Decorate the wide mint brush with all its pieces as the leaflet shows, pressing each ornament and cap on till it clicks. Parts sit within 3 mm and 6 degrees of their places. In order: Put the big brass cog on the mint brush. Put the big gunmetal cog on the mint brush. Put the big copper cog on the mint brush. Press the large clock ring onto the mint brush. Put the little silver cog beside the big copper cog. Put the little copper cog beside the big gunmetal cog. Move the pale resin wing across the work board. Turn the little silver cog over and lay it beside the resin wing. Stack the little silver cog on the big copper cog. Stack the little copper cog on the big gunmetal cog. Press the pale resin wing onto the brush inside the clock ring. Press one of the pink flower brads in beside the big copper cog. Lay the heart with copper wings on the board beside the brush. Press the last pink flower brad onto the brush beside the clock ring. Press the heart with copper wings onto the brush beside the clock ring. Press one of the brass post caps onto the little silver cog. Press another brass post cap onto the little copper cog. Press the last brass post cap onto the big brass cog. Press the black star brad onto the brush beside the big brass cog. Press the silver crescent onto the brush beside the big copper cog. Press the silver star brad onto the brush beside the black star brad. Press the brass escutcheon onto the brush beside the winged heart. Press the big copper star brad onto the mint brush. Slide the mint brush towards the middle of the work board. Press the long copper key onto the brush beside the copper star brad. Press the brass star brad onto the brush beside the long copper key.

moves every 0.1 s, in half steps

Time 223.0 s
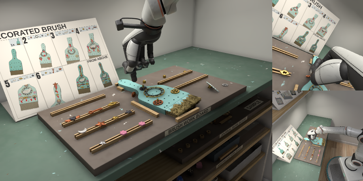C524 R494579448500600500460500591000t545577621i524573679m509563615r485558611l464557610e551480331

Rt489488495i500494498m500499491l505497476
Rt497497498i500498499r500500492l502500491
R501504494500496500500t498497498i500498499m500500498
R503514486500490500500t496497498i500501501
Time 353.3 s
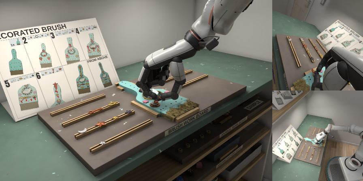C524 R511587421489599498404490525001t525551655i525582657m509564590r486561580l469559572e560479329

R512498521503528501500
R512500518502526499500
R512502518502526499500
R511502519502526499500
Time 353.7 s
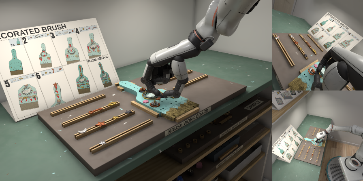C524 R514587426488599500411489544001t525551655i525582657m509564589r486561580l469559572e560478326

R511504519502526499500
R510504518502526499500
R509506513502528499500
R507508510502526499500
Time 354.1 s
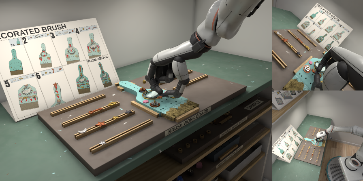C524 R517589430489599502422490562001t525551655i525582657m509564590r486561580l469559572e560478323

R503508505503520501500
R500506500503512501500
R499502498502506499500
hold
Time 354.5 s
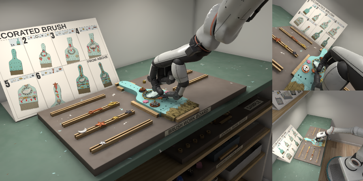C524 R517590431489599504429489569001t525551655i525582657m509564589r486561580l469559572e560477322

hold
R501500497502500499500
R501502497
R499504498
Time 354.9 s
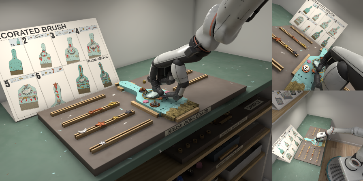C524 R517591431490599505429489569001t525551655i525582657m509564589r486561580l469559572e560477321

R500504500500502500500
R500506500
R499506498
R499508498
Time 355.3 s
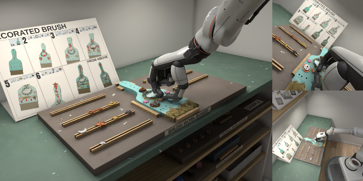C524 R517592431490599505430489570001t525551655i525582657m509564589r486561580l469559572e560477322

R501506497
R500506500
hold
hold
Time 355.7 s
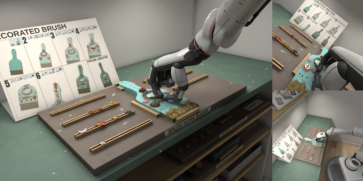C524 R517593431490599505429489570001t525551655i525582657m509564589r486561580l469559572e560477322

R499506498
R499512498
R499516498
R501518497
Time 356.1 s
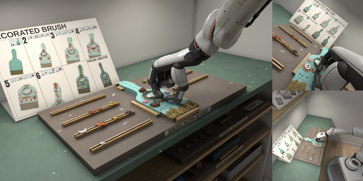C524 R517593431489599505430489570002t525550654i526582656m509564589r486561580l469559572e560477323

R501522497
R501524497
hold
hold
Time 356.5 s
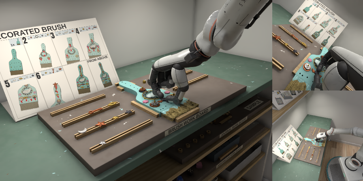C524 R517594431489599506430488570002t525550654i526582656m509564589r486561580l469559572e560477323

R501510497t500507498i501494498
R501500497t500500501i500499500
R499496498t500499500i500501500
R499496498t500497499i500502499
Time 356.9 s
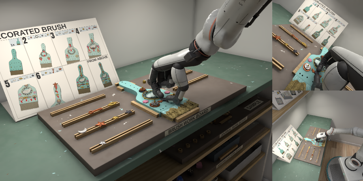C524 R517593431489599505430489570002t525550655i526582657m509564590r486561580l469559572e560477322

R500488500t500498499
R501480502500502500500t500499500i500502500m500499505r500498503l501498503
R504478519500516500500i500502501m500499508r500499505l500498505
R505484540499530498500m500499508r500496507l501497508
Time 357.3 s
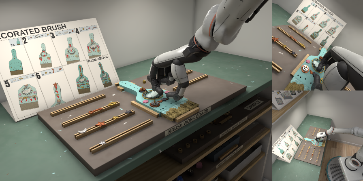C524 R517590433490599505433489573005t525548654i526584656m509563594r486559582l469558575e560477321

R507490563498536497500m500500508r500498508l501498507
R510494578499536498500m500499509r500498509l501499508
R510494583499536498500t500504499i500497498m500499506r500500506l501500504
R511496577501534497500t500502500i500498500m500499504r500500504l500500503
